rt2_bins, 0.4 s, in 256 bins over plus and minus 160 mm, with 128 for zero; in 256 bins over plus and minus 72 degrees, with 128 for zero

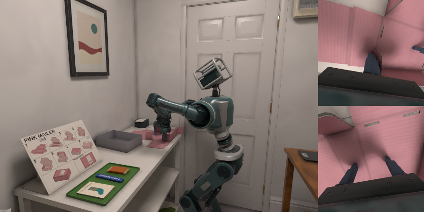R 544 -84 15, 0 0 -100, -97 -23 0, 80. L 418 47 29, 16 -13 -98, 19 -97 16, 0. Base. Camera -405 1407 574, 53 -83 -17, -84 -54 -1

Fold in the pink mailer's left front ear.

0 128 128 128 128 128 128 69 128 91 131 119 136 128 254 128 128 128
